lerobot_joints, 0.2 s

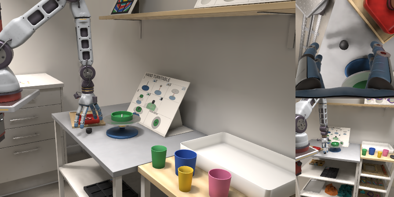R joints -19 44 133 3 3 -43, 554 123 64, 0 0 -100, 52 85 0, 126, tips 18 -73 147, 18 74 147, -18 74 147, -18 -74 147. Torso joints 551. Base. Camera 779 -1285 523, 5 97 -24, 100 -5 1
{"j1.pos": -18.7, "j2.pos": 44.1, "j3.pos": 133.1, "j4.pos": 2.8, "j5.pos": 2.7, "j6.pos": -42.7, "grip.pos": 100, "thumb_x.pos": 18.5, "thumb_y.pos": -73.5, "thumb_z.pos": 146.8, "index_x.pos": 18.4, "index_y.pos": 73.7, "index_z.pos": 147.0, "middle_x.pos": -18.4, "middle_y.pos": 73.9, "middle_z.pos": 146.6, "ring_x.pos": -18.4, "ring_y.pos": -73.6, "ring_z.pos": 146.9, "t1.pos": 551.2, "forward.pos": 0.0, "left.pos": 0.0, "turn_left.pos": 0.0}

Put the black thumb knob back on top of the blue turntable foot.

{"j1.pos": -18.6, "j2.pos": 45.7, "j3.pos": 132.9, "j4.pos": 4.0, "j5.pos": 1.4, "j6.pos": -43.9, "grip.pos": 95, "thumb_x.pos": 18.5, "thumb_y.pos": -66.3, "thumb_z.pos": 146.8, "index_x.pos": 18.4, "index_y.pos": 67.0, "index_z.pos": 147.0, "middle_x.pos": -18.4, "middle_y.pos": 66.7, "middle_z.pos": 146.7, "ring_x.pos": -18.4, "ring_y.pos": -66.9, "ring_z.pos": 147.0, "t1.pos": 551.2, "forward.pos": 0.0, "left.pos": 0.0, "turn_left.pos": 0.0}
